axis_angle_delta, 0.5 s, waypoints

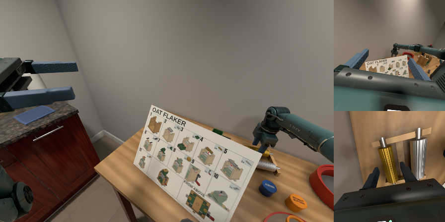R 601 -379 927, -1 1 -100, -99 14 1, 58. L 328 232 1353, 55 -83 -7, -83 -54 -12, 110. Base. Camera 117 12 1436, 82 11 -56, 14 -99 0

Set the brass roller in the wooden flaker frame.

right position: 0.1 0.0 -2.3; rotation: -0.15 -0.04 -0.99 0.3
left position: 0.0 0.0 0.0
base: 0.0 0.0 0.0
